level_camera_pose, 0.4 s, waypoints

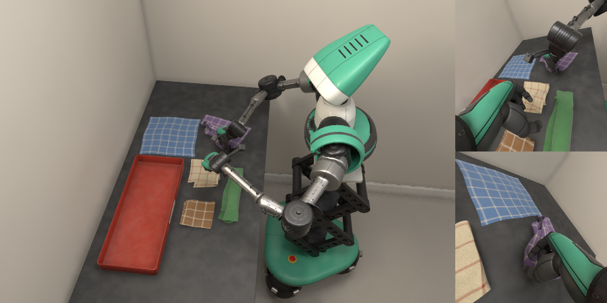R -25 1351 1278, -1 100 -1, -47 0 88, 8, tips 15 31 125, 16 63 126, 7 44 75, -10 40 66, -21 39 59. L -31 1231 1030, 22 97 14, 55 0 -84, 28, tips 15 -17 124, 15 -77 126, 7 -43 74, -10 -40 66, -21 -39 60. Base. Camera 2229, 0 74 68, 100 0 0
R494838569499600499453500588008t500500500i500500500m500500500r500500500l500500500 L492808508522597514555500416028t500500500i500500500m500500500r500500500l500500500 B500500500

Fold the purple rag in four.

R494837570499600499451500587015t500496500i499505500m500500499l500499499 L492808508517598510553499415028t500499500i500501500r500500499
